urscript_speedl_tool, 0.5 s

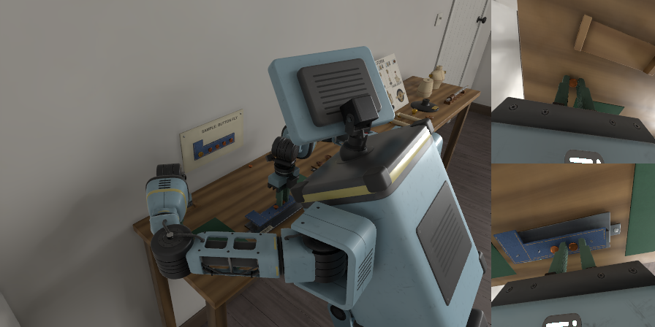R 123 773 978, 0 100 0, 71 0 71, 22. L -235 808 884, 0 100 -1, 71 0 70, 15. Base. Camera 1623, 0 53 85, 100 1 0

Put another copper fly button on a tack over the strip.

speedl(in_tool([-0.004, 0.000, -0.020, 0.00, 0.00, 0.00]), a=5) # right
rq_move(203) # right
speedl(in_tool([0.000, 0.000, 0.000, 0.00, 0.00, 0.00]), a=5) # left
rq_move(255) # left
set_base([0.000, 0.000, 0.000])
